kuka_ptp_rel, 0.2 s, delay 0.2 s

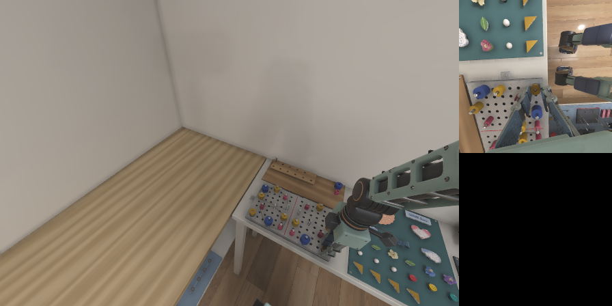R joints -6 17 6 135 -3 29 86, 357 67 41, 0 0 -100, -95 -31 0, 23. Torso joints 309. Base. Camera -13 185 647, 60 45 -66, 60 -80 0

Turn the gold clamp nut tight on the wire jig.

PTP_REL {A1 -0.11, A2 0.00, A3 -0.10, A4 0.00, A5 0.06, A6 0.00, A7 -0.05}
GRIP(0.0)
